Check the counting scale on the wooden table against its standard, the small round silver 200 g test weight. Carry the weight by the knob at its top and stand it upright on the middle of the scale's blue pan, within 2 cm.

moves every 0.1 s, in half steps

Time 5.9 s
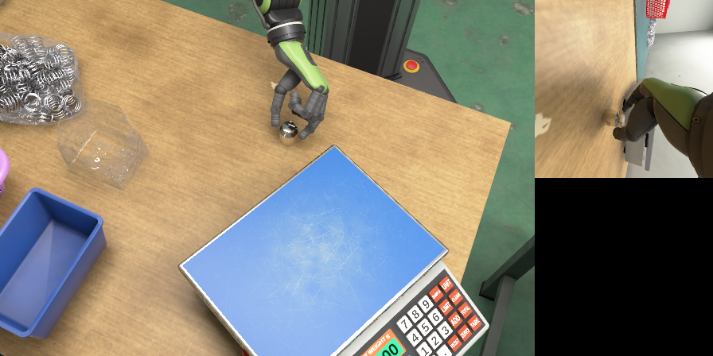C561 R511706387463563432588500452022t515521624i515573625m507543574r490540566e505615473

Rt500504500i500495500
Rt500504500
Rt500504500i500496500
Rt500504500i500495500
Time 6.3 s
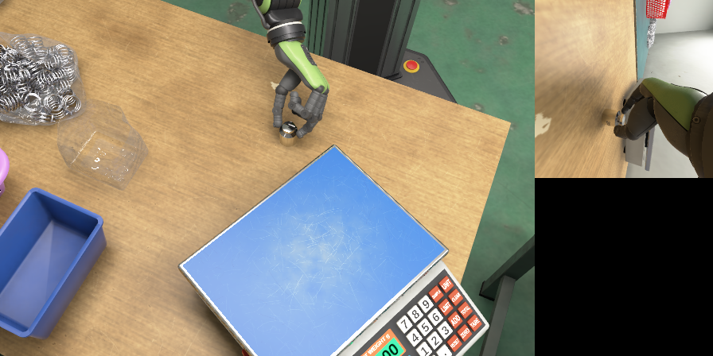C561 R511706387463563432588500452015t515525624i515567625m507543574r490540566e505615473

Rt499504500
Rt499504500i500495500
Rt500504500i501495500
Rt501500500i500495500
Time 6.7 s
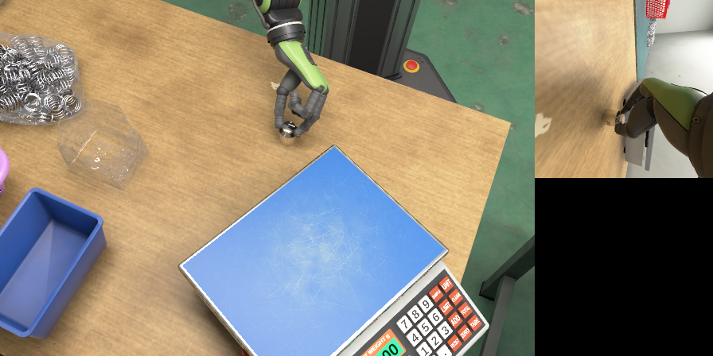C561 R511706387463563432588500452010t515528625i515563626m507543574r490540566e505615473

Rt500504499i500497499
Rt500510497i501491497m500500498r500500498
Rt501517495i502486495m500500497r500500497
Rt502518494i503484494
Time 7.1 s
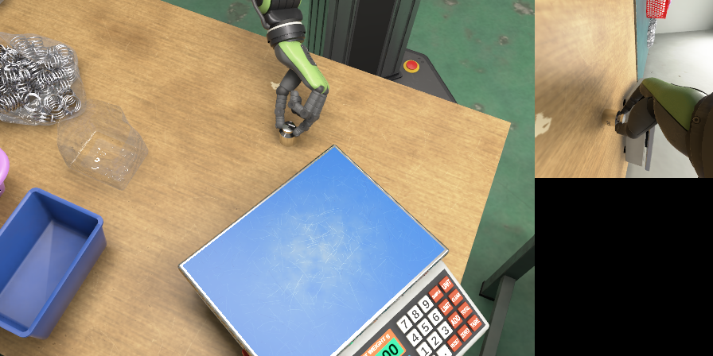C561 R511706387463563432588500452008t515530624i515562625m507544572r490540564e505615473

R500498500i503484494m500500497r500500497
R500488500m500500497r500500497
R500476500500498500500t501517495m500500497
R500458500498494499500i502483494m500500497r500500497
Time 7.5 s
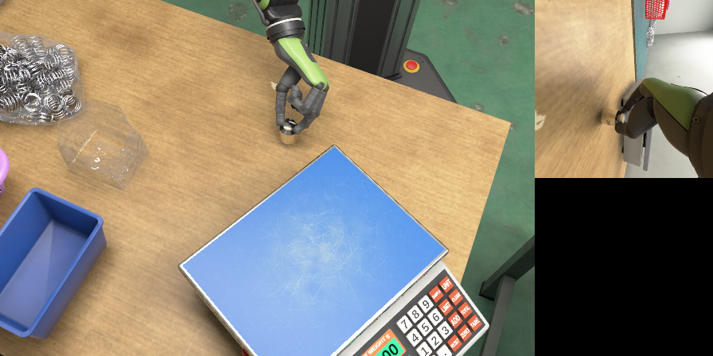C561 R511703387464563432588500453008t516530624i516562625m507544568r490540561e503614475

R499448502498494499500
R499454502500494500500m500500497r500501497
R502468501
Rm500500497r500501498
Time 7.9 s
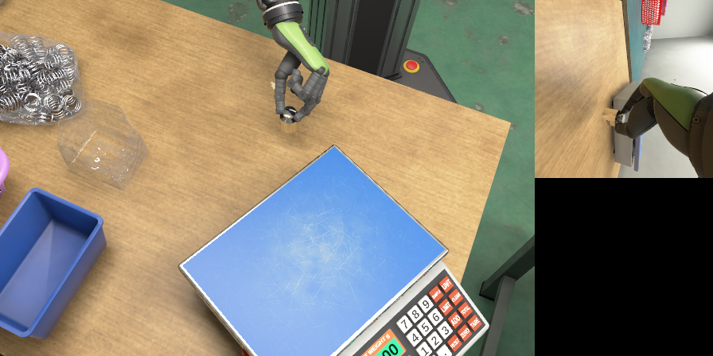C561 R511695387466564431590500456008t516530624i515561625m507544565r490541558e497610479

hold
R500498500
Rm499501499r500501499
hold
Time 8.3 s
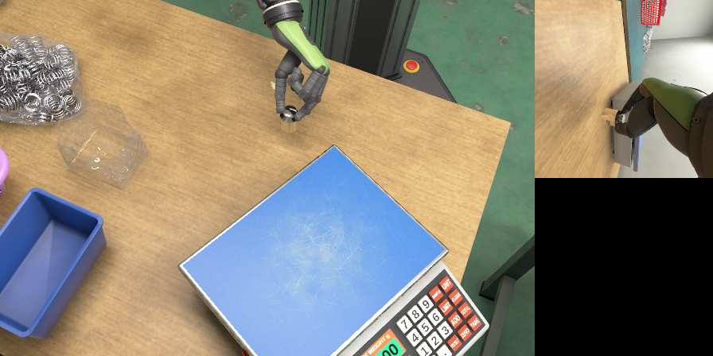C561 R511694387466563430590500456008t516530624i515561625m506544563r490542556e496609479

R500498500
R501484498499498502500
R501466496499496502500
R501444486500494500500
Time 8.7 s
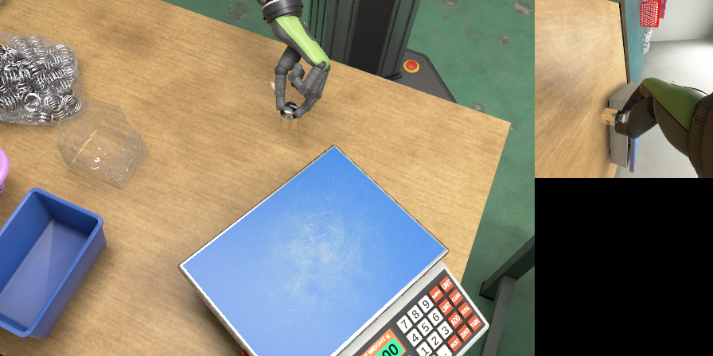C561 R511691387467563430591500458008t516530624i515561625m506545563r490542556e494608480

R502428471500494500500
R506424446498498499500
R510430424500504500500
R514442405500514500500
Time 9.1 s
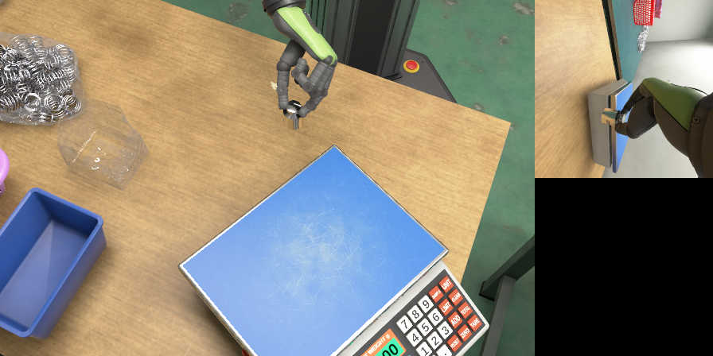C561 R512675375467563430591500458008t516530624i515561625m506545563r490542556e486603476

R515454398500520500500
R516466394498522499500
R515476391499524502500
R516484387499522502500
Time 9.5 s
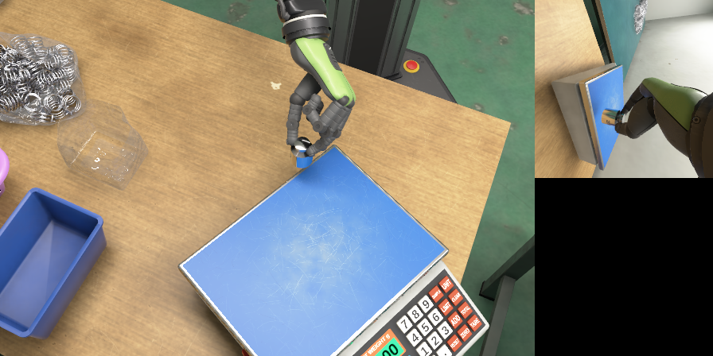C561 R514669353456563436582500443008t516530624i515561625m506545563r490542556e493609463

R516490387500520500500
R515498388500518500500
R512506391500514500500
R511516403500510500500t500517495r500501500
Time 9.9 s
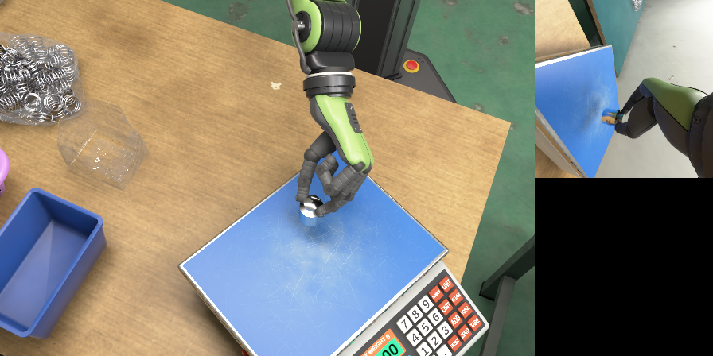C561 R517670330449563442575500434008t516530624i515561625m506545563r490542556e507614443

R509526422500506500500
R506532452500504500500
R503532477
R500526493
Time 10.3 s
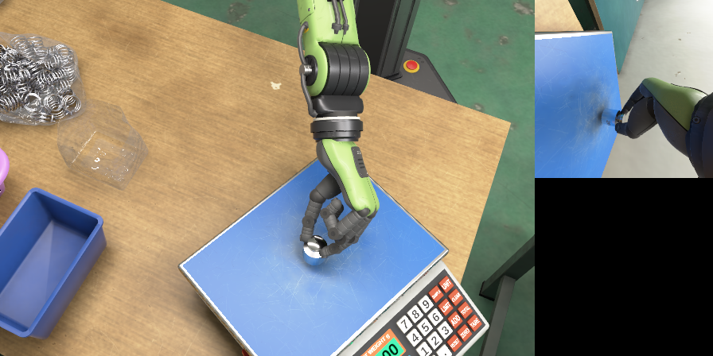C561 R518676321447563443574500432008t515530624i515561625m506545563r490543556e518612430

R501518498
R502510501
hold
hold
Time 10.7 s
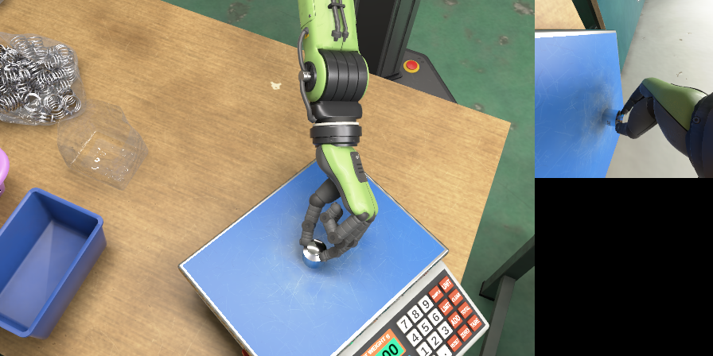C561 R518678321448563443574500432008t515530624i515561625m506545563r490543556e519612428

Rt500513497i502487496
Rt500504499i501496499
Rt500499500i500501500
Rt500498500i500502500
